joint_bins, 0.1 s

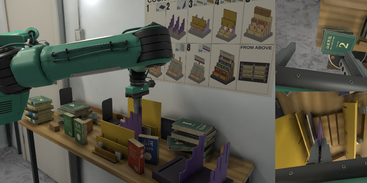R joints 106 52 -115 108 96 -75 140, 557 -275 954, 0 1 -100, -100 -6 0, 3. L joints 136 85 -120 114 -81 102 -151, 442 490 1096, 1 0 -100, 0 -100 0, 110. Torso joints 628. Base. Camera -147 -945 1283, 70 67 -24, 69 -73 -1

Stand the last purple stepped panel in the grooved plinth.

136 130 128 129 134 122 119 0 128 128 128 128 128 128 128 255 129 128 128 128
